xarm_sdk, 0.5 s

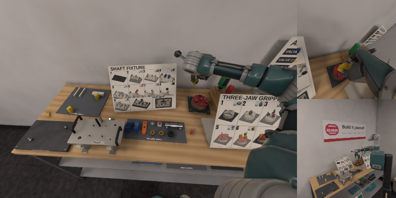R 544 -465 237, 16 -13 -98, 25 -95 17, 6, tips 16 32 124, 16 61 125, 7 45 63, -10 43 55, -22 42 51. Base. Head -20 47. Camera 128 -33 662, 64 -23 -73, -34 -94 0
arm.set_servo_cartesian([544.2, -465.3, 236.7, 170.4, -6.7, 15.9])
arm.set_gripper_position(52)
arm.move_thumb(15.6, 32.0, 123.8)
arm.move_index(15.6, 61.2, 125.0)
arm.move_middle(6.7, 44.6, 62.6)
arm.move_ring(-10.0, 42.6, 55.5)
arm.move_little(-21.8, 41.7, 50.9)
base.move(0.0, 0.0, 0.0)
head.move(-20.0, 47.0)

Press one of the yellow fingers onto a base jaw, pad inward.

arm.set_servo_cartesian([550.3, -524.9, 184.7, 176.8, -2.7, -11.3])
arm.set_gripper_position(0)
arm.move_thumb(17.1, 50.4, 117.6)
arm.move_index(18.3, 43.1, 118.1)
arm.move_middle(6.7, 44.6, 62.5)
arm.move_ring(-10.5, 42.2, 55.7)
arm.move_little(-21.3, 41.2, 51.6)
base.move(0.0, 0.1, 0.0)
